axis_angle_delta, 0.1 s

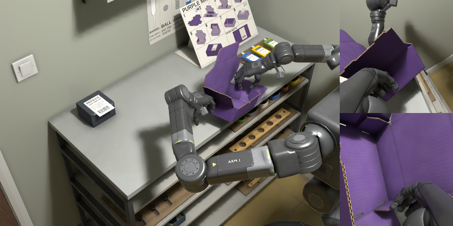R 502 -134 965, 19 2 -98, 69 71 15, 35, tips 15 23 124, 24 71 126, 5 76 127, -13 73 122, -27 73 110. L 470 160 1005, 1 -14 -99, -8 99 -14, 72, tips 15 -5 124, 21 -88 125, 4 -96 125, -12 -89 121, -27 -88 110. Base. Camera -368 1063 2177, 55 -48 -68, -68 -74 -3

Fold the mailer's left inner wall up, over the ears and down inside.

right position: 0.0 0.2 -0.2; rotation: -0.38 0.47 0.80 0.9; gripper: 3.9; thumb: 0.0 -0.1 0.0; index: -0.4 -2.2 -0.7; middle: 0.3 2.8 0.0; ring: 0.0 0.0 0.0; little: 0.0 0.0 0.0
left position: -0.3 2.9 -0.7; rotation: -1.00 0.02 0.00 5.0; gripper: 5.4; thumb: 0.1 -1.6 -0.1; index: 0.0 0.9 0.0; middle: 0.0 0.2 0.0; ring: 0.0 0.1 0.0; little: -0.1 -0.2 0.0
base: 0.0 0.0 0.0
